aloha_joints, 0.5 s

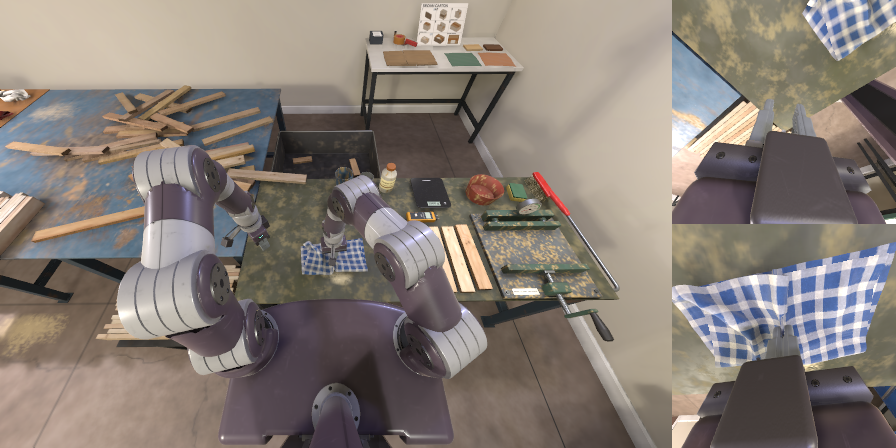R joints -30 57 30 77 -1 15 22, 408 9 833, 0 0 -100, 14 -99 0, 3. L joints 12 11 52 93 -1 23 -61, 386 261 986, 1 0 -100, -76 -65 -1, 30. Torso joints 827. Base. Head 0 57. Camera 13 2 1689, 54 0 -84, 0 -100 0
[0.216, 0.200, 0.912, 1.619, -0.009, 0.398, -1.066, 0.31, -0.519, 0.995, 0.529, 1.351, -0.013, 0.263, 0.392, 0.04, 0.827, 0.000, 0.000, 0.000, 0.000, 1.000]

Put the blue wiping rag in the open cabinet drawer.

[0.216, 0.201, 0.912, 1.619, -0.009, 0.398, -1.066, 0.31, -0.519, 0.858, 0.525, 1.444, -0.013, 0.314, 0.391, 0.02, 0.827, 0.000, 0.000, 0.000, 0.000, 1.000]
